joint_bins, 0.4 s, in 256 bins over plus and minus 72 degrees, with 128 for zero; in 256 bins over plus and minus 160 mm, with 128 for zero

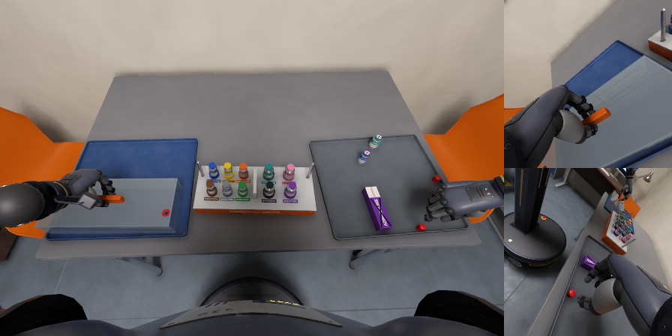R joints 86 93 -117 94 130 -64 -109, 321 -467 812, 0 0 -100, 3 100 0, 14, tips 15 26 125, 16 67 125, 6 43 74, -10 40 66, -22 39 59. L joints 24 93 -64 128 23 -37 73, 384 379 815, 0 0 -100, -100 0 0, 12, tips 15 -32 125, 24 -58 126, 6 -60 126, -10 -40 66, -21 -39 60. Torso joints 678. Base. Head -1 58. Camera 119 -1 1375, 53 0 -85, -1 -100 0

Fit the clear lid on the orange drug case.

128 128 128 128 128 128 128 37 128 128 128 128 128 128 128 128 128 128 128 128 128 128 128 129 130 129 130 131 127 127 0 130 112 123 127 131 125 128 137 124 128 128 125 129 128 125 128 128 128 128 128 128
